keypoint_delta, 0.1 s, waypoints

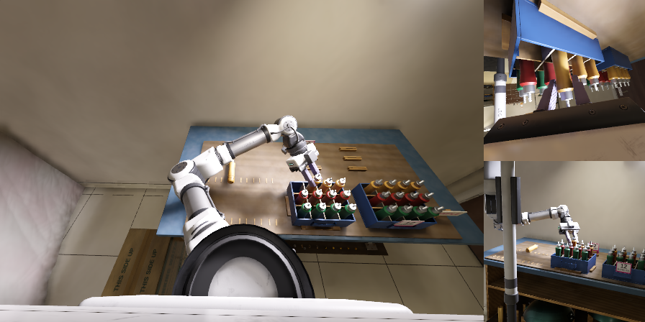R 263 522 315, 53 64 -56, 73 1 69, 30. Base. Camera 1451, 0 79 61, 100 0 0

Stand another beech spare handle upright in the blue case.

R500523499493501495507500509 B500501500
